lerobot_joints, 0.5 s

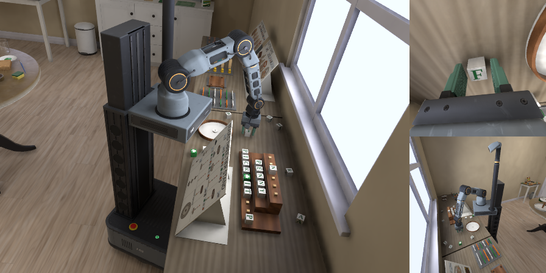R joints -45 60 100 1 21 121, 368 307 26, -1 -1 -100, -97 -22 1, 44. Torso joints 589. Base. Camera 568 -1042 959, -25 76 -60, 92 38 10
{"j1.pos": -44.8, "j2.pos": 60.0, "j3.pos": 100.2, "j4.pos": 0.5, "j5.pos": 20.5, "j6.pos": 121.5, "grip.pos": 47, "t1.pos": 589.3, "forward.pos": 0.0, "left.pos": 0.0, "turn_left.pos": 0.0}

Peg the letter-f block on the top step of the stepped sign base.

{"j1.pos": -44.8, "j2.pos": 60.4, "j3.pos": 100.0, "j4.pos": 0.6, "j5.pos": 20.2, "j6.pos": 121.5, "grip.pos": 21, "t1.pos": 589.4, "forward.pos": 0.0, "left.pos": 0.0, "turn_left.pos": 0.0}
